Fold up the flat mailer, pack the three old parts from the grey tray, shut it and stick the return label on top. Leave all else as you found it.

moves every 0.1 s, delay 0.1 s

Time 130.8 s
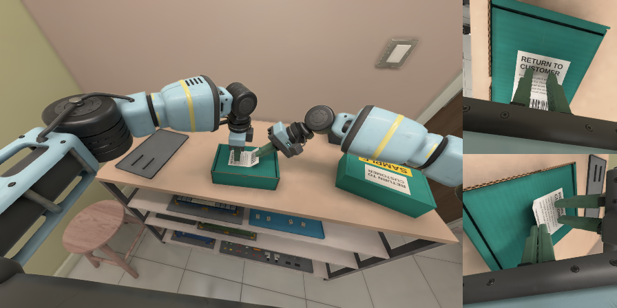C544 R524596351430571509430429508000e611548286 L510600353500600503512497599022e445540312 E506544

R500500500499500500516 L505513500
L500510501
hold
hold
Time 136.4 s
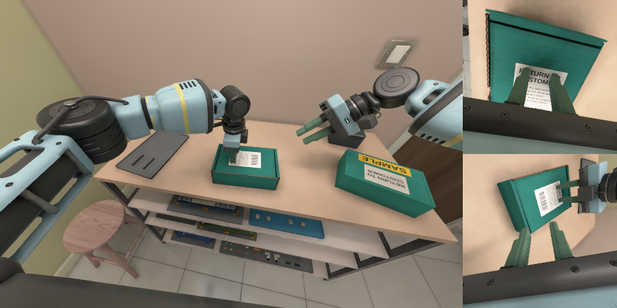C544 R554573348430571509430429508030e626540273 L504602355500600503512497599030e438541312 E506544

L493473499
L486467498500500500500
L475469495499500501500
L467473493498500501508e470483495
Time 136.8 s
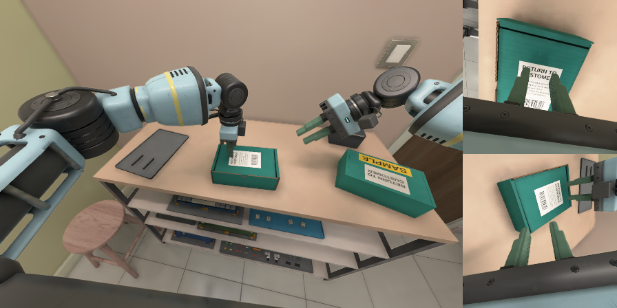C544 R554573348430571509430429508030e626539273 L499591354500600503512497599030e432535311 E506544

L469480494497500500500
R500500500 L477485496498500500506
L488493498
hold
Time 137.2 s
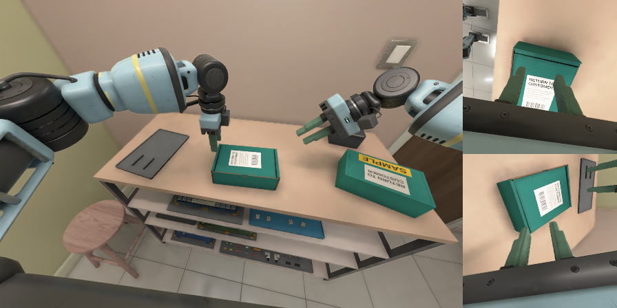C544 R554573348430571509430429508030e627540273 L488583351500600501512499599044e423531309 E506544

hold
L500500500
hold
hold
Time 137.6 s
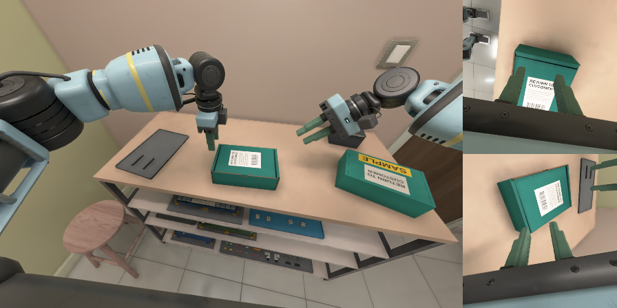C544 R554573348430571509430429508030e626540273 L487583351500600500512500599044e423531309 E506544

hold
hold
hold
hold
